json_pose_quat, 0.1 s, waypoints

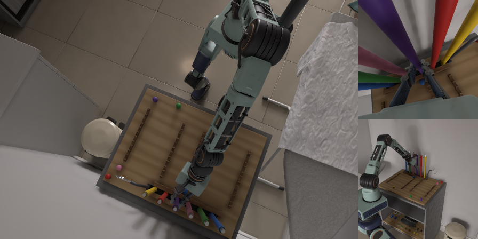R 731 203 140, 65 4 -76, 6 -100 0, 18. Base. Camera 647 159 1100, -17 -14 -97, -60 80 -1
{"arm": {"position": [0.731, 0.203, 0.140], "rotation": [0.012, -0.938, -0.029, -0.345], "gripper": 0.018}, "base": [0.000, 0.000, 0.000]}

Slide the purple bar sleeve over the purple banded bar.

{"arm": {"position": [0.730, 0.203, 0.139], "rotation": [0.013, -0.939, -0.026, -0.342], "gripper": 0.028}}
